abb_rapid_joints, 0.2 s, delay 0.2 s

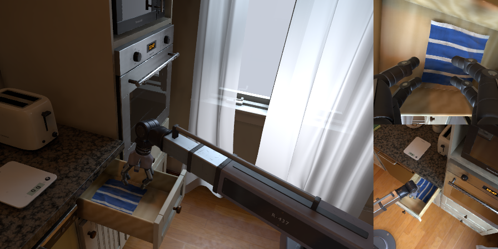R joints 21 89 97 10 -84 -37, 708 -212 860, 15 12 -98, 95 26 18, 49, tips 18 -32 147, 18 32 147, -18 32 146, -18 -32 147. Torso joints 772. Camera 307 539 1649, 23 -82 -52, -94 -32 8
MoveAbsJ [21.2,88.9,97.3,9.6,-84.3,-37.1], vmax, fine, tool0;
g_MoveTo 48.7;
Set_thumb [18.4,-32.2,146.9];
Set_index [18.4,32.4,147.0];
Set_middle [-18.4,32.0,146.5];
Set_ring [-18.4,-32.2,146.7];
Set_torso [771.6];

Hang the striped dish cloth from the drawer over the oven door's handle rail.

MoveAbsJ [17.5,115.6,123.9,1.2,-89.0,-21.5], vmax, fine, tool0;
g_MoveTo 48.8;
Set_thumb [18.4,-32.3,146.9];
Set_index [18.4,32.5,146.9];
Set_middle [-18.4,32.2,146.7];
Set_ring [-18.4,-32.1,147.0];
